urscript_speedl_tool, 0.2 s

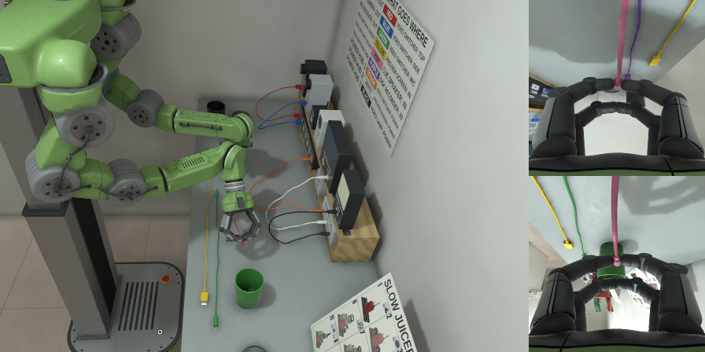R 22 966 757, 21 74 -63, 95 0 31, 6, tips 18 -10 130, 18 12 130, -18 6 129, -18 -5 129. L -23 966 1231, -4 74 67, -100 0 -6, 6, tips 18 12 130, 18 -11 131, -18 -6 129, -18 5 129. Base. Camera 1070, 6 68 73, 100 -9 0

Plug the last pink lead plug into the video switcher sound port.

speedl(in_tool([-0.005, 0.009, -0.004, -0.03, 0.04, -0.04]), a=5) # right
rq_move(255) # right
set_thumb([0.000, 0.000, 0.000]) # right
set_index([0.000, 0.000, 0.000]) # right
set_middle([0.000, 0.000, 0.000]) # right
set_ring([0.000, 0.000, 0.000]) # right
speedl(in_tool([-0.003, -0.009, -0.009, 0.03, 0.00, 0.03]), a=5) # left
rq_move(255) # left
set_thumb([0.000, 0.000, 0.000]) # left
set_index([0.000, 0.000, 0.000]) # left
set_middle([0.000, 0.000, 0.000]) # left
set_ring([0.000, 0.000, 0.000]) # left
set_base([0.000, 0.000, 0.00])
